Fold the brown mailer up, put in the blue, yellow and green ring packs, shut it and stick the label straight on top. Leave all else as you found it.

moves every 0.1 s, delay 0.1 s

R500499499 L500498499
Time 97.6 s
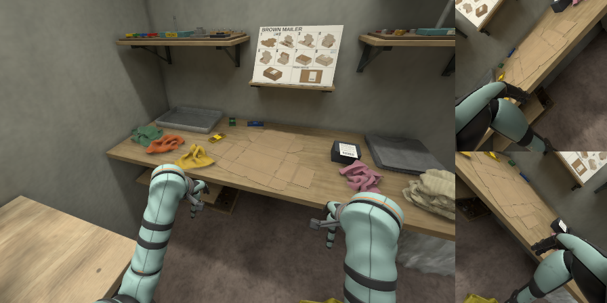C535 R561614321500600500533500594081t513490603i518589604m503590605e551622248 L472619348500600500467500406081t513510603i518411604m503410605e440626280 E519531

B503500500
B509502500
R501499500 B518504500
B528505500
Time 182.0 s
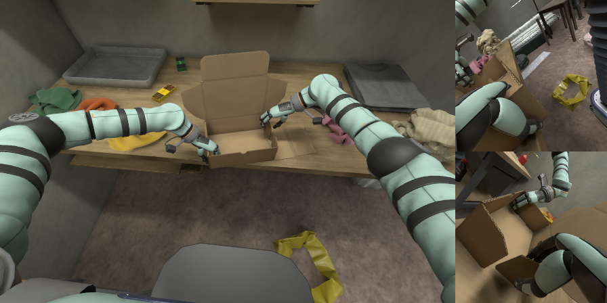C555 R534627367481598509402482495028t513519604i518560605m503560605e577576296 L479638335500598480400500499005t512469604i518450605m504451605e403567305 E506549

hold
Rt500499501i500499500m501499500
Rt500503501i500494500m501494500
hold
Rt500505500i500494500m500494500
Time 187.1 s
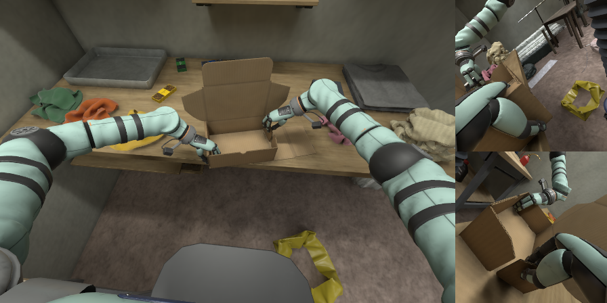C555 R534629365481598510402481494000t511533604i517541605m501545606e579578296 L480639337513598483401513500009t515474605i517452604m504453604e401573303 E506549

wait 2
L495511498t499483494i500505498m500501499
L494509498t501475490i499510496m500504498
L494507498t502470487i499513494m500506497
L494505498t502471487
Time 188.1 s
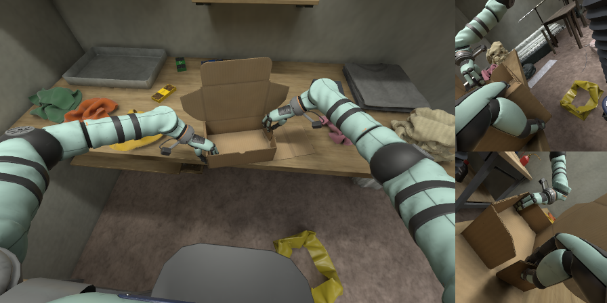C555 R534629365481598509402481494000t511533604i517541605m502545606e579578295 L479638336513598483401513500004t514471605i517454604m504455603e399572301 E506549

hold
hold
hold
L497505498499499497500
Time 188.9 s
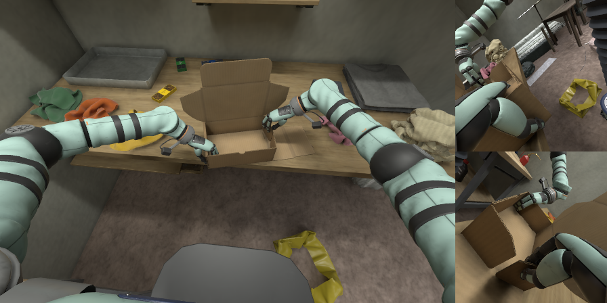C555 R534629365481598510402481495000t511533604i518541605m504545606e579578295 L479638336510598483401510499003t514470604i518454604m504455603e400572302 E506549

hold
hold
hold
Rt509525488 L498513497
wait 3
Lt501486495i499507497m500502499
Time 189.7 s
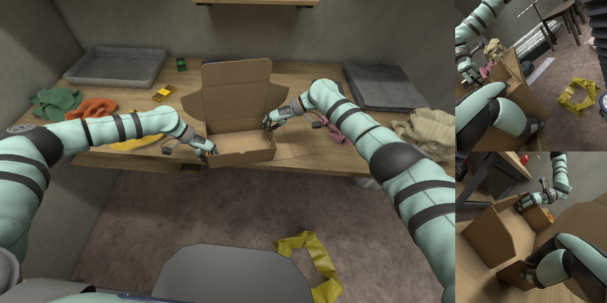C555 R534629365481598510402482495000t512533604i518541605m504545606e579578296 L479639336509598483400510500004t515470604i517453604m504454603e401571303 E506549

Lt499500500i500501500m500501500
Lt500501500i500499500m500499500
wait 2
L497513497
hold
L497514497t498496499i500499500m500498501
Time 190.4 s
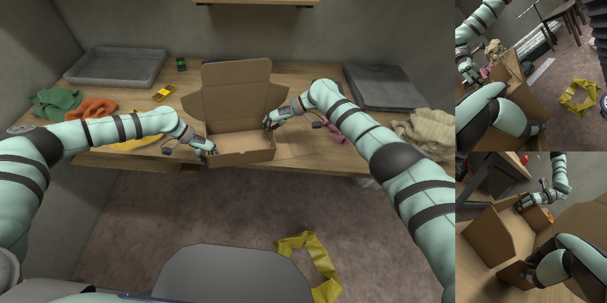C555 R534629365481598510402481495000t512533604i518541605m504545606e579578296 L479639336510598483401510500008t515473604i518452604m504453603e400572303 E506549

Rt510525487m501485491 Lt499492498i500501500m500499501
Lt499487496i500504499m500501500
Lt500486495i500506498
Lt500487496m500502499
Lt500489497i500504499
Lt500491497i500502499
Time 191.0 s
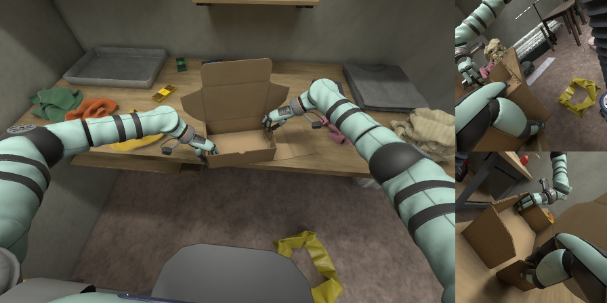C555 R534629365481598510402482494000t512533604i518541605m502545606e579578296 L479639336510598483400510500005t514471604i518453604m504453604e401572303 E506549

Lt500496499i500501500m500500501
Lt500500499i500500499m500499500
Lt500501500i500499500
Lm500499500
Lm500499500
hold
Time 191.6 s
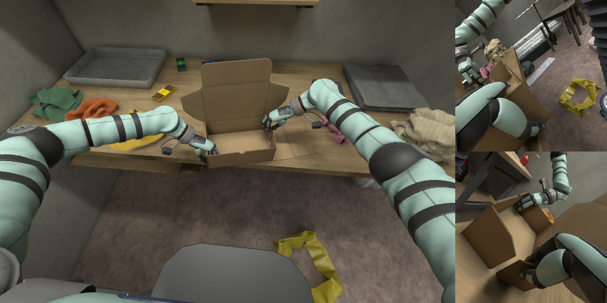C555 R534629365481598510402482494000t512533604i518541605m502545606e579578296 L479639336510598483401510500009t514473604i518451604m504452604e401572303 E506549

hold
hold
L497515497
Lt500498499
L497516497
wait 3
L497516496t499497500
Li500501500
hold
Lt500497499
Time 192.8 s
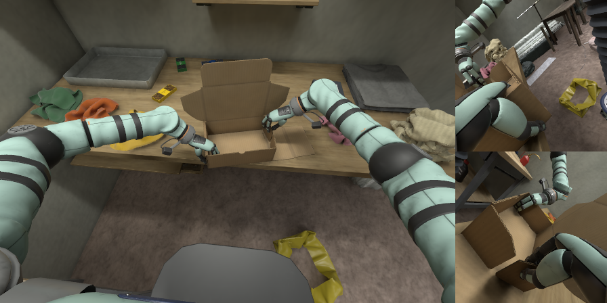C555 R534629365481598510402482494000t512533604i518541605m503545605e579578296 L479639337510598483401510500009t514473604i518452604m504452604e401572303 E506549

Rt510525488m502484490
Rt508519492i499487494m502488493
R501501501t503507498i499496498m501496498 L497515496
R501498501t500499500i500501500m499500500 L497514496t500496499
R501491500t500499500i501501500m499501500
R500482499t501498500i501502500m499501500 L497513497
R498475496t501498500i501502500m500502500 L497510497
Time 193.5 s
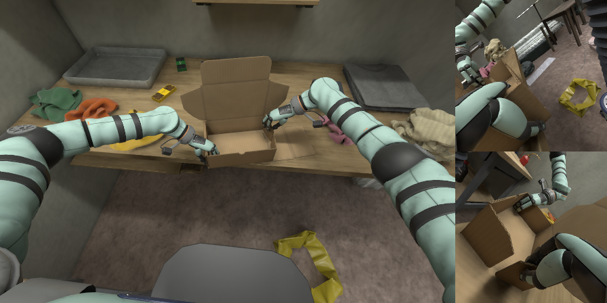C555 R534628365481598509402482495001t511531604i517543605m502547606e580577295 L479639336510598483400510500009t514473604i518452604m504452604e400572302 E506549

R493471494t501498499i500503499m500503499e514488499 L498509496
R479478494500500502500t500498499i500502500
R465487494t500499500i500504500
R455493493499500503500t500500501i500504501m501501500 Lt500497499
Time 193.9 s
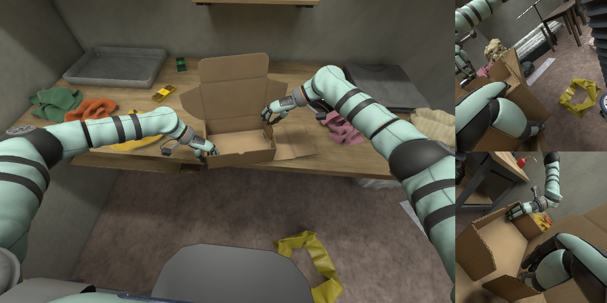C555 R530617362481598510402481495006t512529604i518545604m502550605e586574294 L478639336510598482401510499008t514472604i518452604m504452604e400572302 E506549

R450495493499501504500t501501501
R449496494500501503500i500502501m501500500
R449497494500500503500
R451498494500500503500i500501500
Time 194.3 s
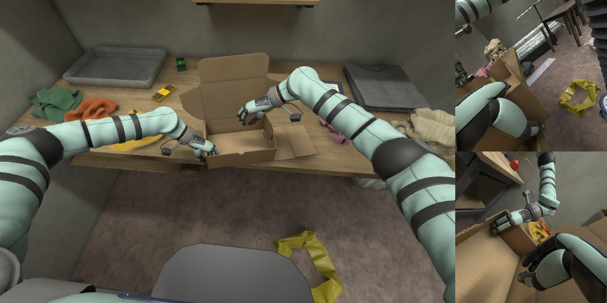C555 R509615359477597509403477496008t512529604i518549605m503551605e578575297 L479639336510598482401510499008t514472604i518452604m504452604e400572302 E506549

R455499496500501503500e474500506
R460501498
R464504500
R467506502501500501500 Lt500497500
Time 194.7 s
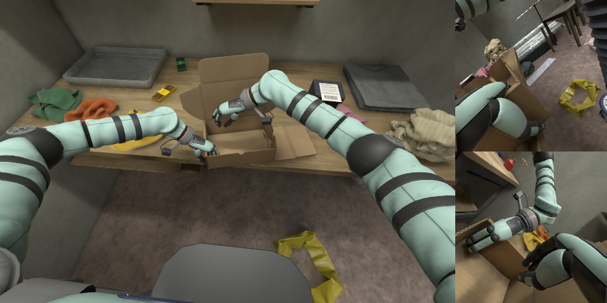C555 R489615358474596509404474497008t513529605i518550605m503551605e566576299 L479639336510598482401510499008t514472604i518452604m504452604e400572302 E506549

R471506503
R483504502 Li500501499
hold
Lt501498499
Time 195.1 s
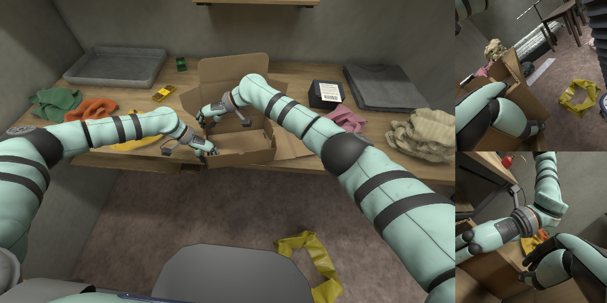C555 R477617358473596509404473496009t513529605i518550605m503551605e555576300 L479639336510598482401510499008t514472604i518452604m504452604e401572302 E506549

hold
hold
Li499501500
hold
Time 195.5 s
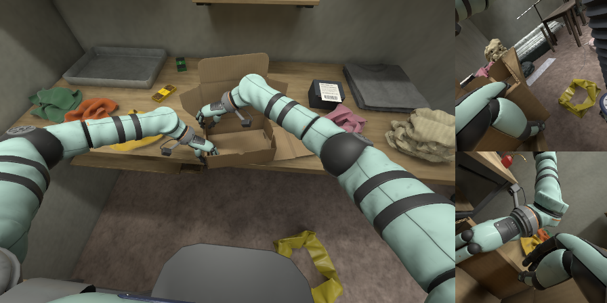C555 R477617359473596510404473496009t513529605i518550605m503551605e555576300 L479639336510598482401510499008t514472604i518452604m504452604e400572302 E506549

R500500501
Li500501500
hold
hold
R501503499t500505500i500495500m500495500 Lt501498500
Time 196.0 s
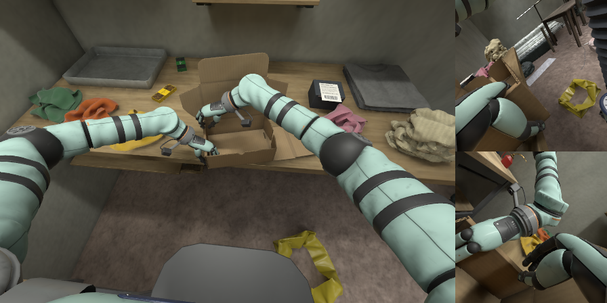C555 R477618359473596510404473496009t513529605i518550605m503551605e554576300 L479639336510598482401510499008t514472604i517452604m504452604e400572302 E506549

R501507499
R500507499499501500500t500505500i500494500m500495500
R500506500t500505500i500495500m500494500
R500505500t500506498i500495498m501497499
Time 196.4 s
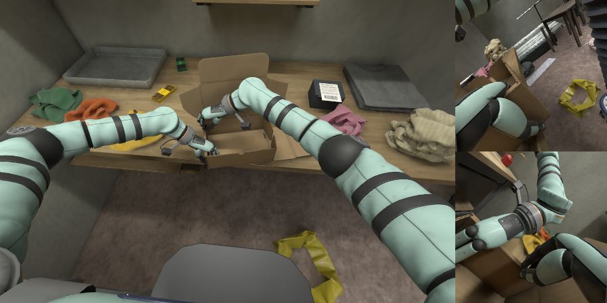C555 R477620359473596509404473497000t513534605i518545606m503546605e554577300 L479639336510598482401510499008t514472604i517452604m504452604e400572302 E506549

R501507500t502516493i499488495m501494497 Li501501499
R501509500t503526487i498481491m501491495
R501511499t502518492i498485494m500494497
R501512499t501508498i499491497m500498500 Li500501500
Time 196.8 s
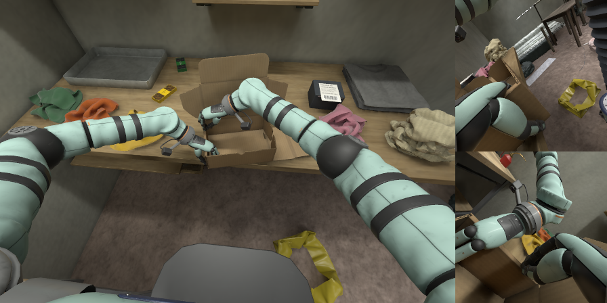C555 R477620359472595509404472497000t512540603i518544606m504541604e553577300 L479639336510598482401510499008t514472604i518452604m504452604e401572302 E506549

Rt500498501i499496499m500501501
Ri498499500m500500501 Lt500498499
Ri499498499m500499500
hold
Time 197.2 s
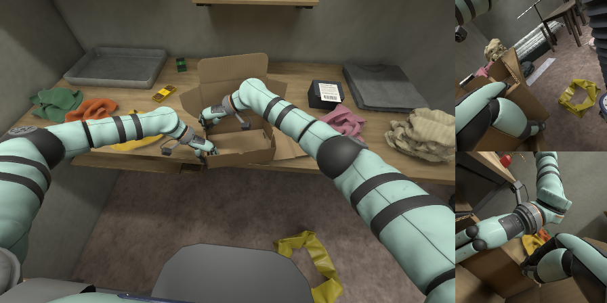C555 R477620359471595509404471498000t512538604i519544606m503542605e553577300 L478639336510598482401510499008t514472604i518452604m504452604e400572303 E506549

Rt500501499
Rt500501499
Ri500499500 Li499501500
Rt500502499i500498500
Rt500503499
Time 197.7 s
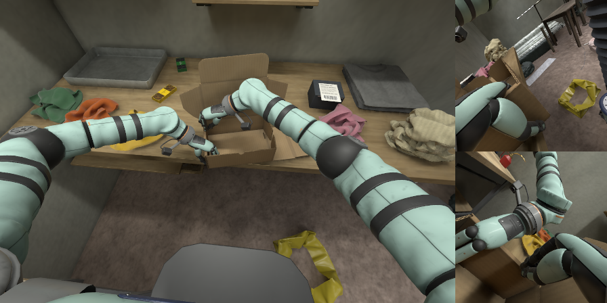C555 R477620359471595509404471498000t512537604i518542606m503541605e553577300 L479639336510598482401510499008t514473604i518452604m504452604e401572303 E506549

hold
R500510500 Lt499501500i500497501m500502501
R500508500t500502499 L498507498i500496501
R500506500 L498506498m500503501
